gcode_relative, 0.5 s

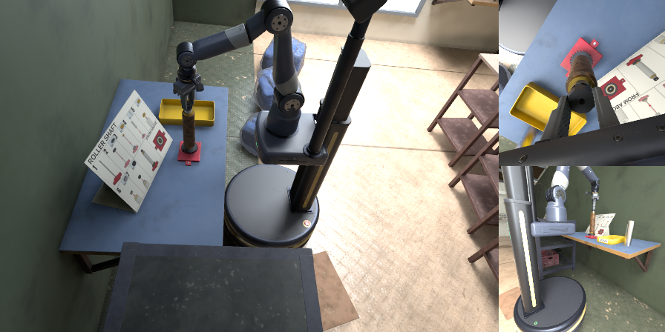R 477 45 1015, 0 0 -100, 61 79 1, 32. Base. Camera 402 1119 1938, -13 -63 -77, -99 7 11

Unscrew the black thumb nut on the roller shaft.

G91 G1 X0.0 Y0.0 Z0.0 A0.0 B0.1 C21.3 S42.3
